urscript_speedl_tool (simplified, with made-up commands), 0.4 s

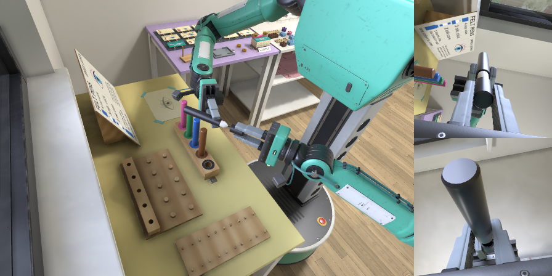R 60 474 522, 20 -1 -98, 0 100 -1, 22. L 125 474 483, -89 1 47, -1 -100 -1, 22. Base. Camera 733, 6 72 69, 100 -8 0

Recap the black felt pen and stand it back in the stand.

right: speedl(in_tool([-0.049, -0.001, 0.040, 0.00, 0.00, 0.00]), a=5)
right: rq_move(255)
left: speedl(in_tool([0.000, 0.000, 0.000, 0.00, 0.00, 0.00]), a=5)
left: rq_move(255)
set_base([0.000, 0.000, 0.000])
